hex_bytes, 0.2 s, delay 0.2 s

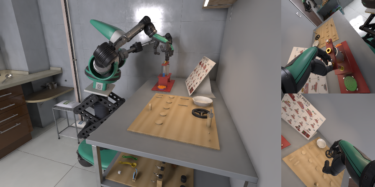R 138 120 1018, 6 100 0, 100 -6 -5, 17, tips 17 24 106, 17 70 108, 6 43 74, -10 40 66, -21 39 59. L 246 210 1487, 1 100 -1, 8 1 100, 8, tips 17 -34 124, 24 -59 126, 5 -55 124, -10 -41 57, -22 -40 52. Base. Camera 447, 0 35 94, 100 0 0

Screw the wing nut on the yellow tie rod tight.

800800800800800800D218008008008008008008008008008008008008008008008028007A07F680337ED198068347FF7FE7BA8018007C28068017FE8107FE7FF814800800800
